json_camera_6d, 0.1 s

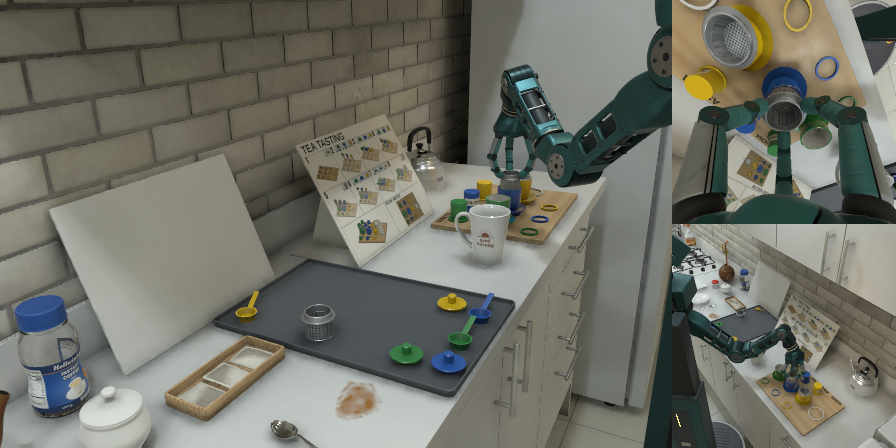R 446 -136 1524, 5 94 33, -16 33 -93, 44, tips 0 -29 153, 27 15 153, -27 16 153. Base. Camera 539, -5 -94 -34
{"arm": {"position": [0.446, -0.136, 1.524], "rotation": [0.985, 0.007, -0.172, -0.164, 0.330, -0.929], "gripper": 0.044, "thumb": [0.000, -0.029, 0.153], "index": [0.027, 0.015, 0.153], "middle": [-0.027, 0.016, 0.153]}, "base": [0.000, 0.000, 0.000]}

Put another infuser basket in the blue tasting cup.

{"arm": {"position": [0.446, -0.130, 1.526], "rotation": [0.985, 0.007, -0.172, -0.164, 0.330, -0.930], "gripper": 0.030, "thumb": [0.000, -0.019, 0.149], "index": [0.013, 0.008, 0.148], "middle": [-0.014, 0.009, 0.149]}, "base": [0.000, 0.000, 0.000]}
